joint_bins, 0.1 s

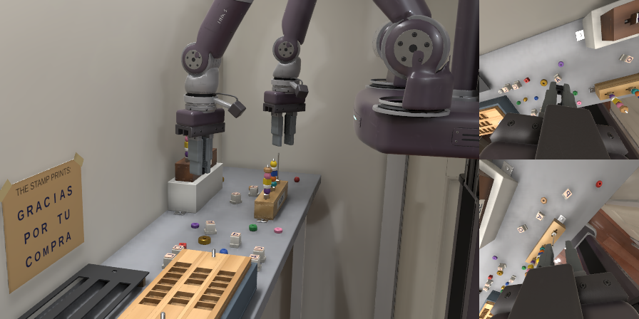R joints -5 1 51 112 2 16 50, 317 -167 150, 0 1 -100, -73 -68 0, 26. L joints -12 30 32 86 0 30 -20, 461 104 136, 1 0 -100, -53 -85 0, 13. Torso joints 773. Base. Camera 183 1201 424, 17 -96 -23, -98 -18 2

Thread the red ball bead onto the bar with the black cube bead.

147 130 129 128 128 125 109 71 117 123 128 133 129 128 134 26 128 128 128 128
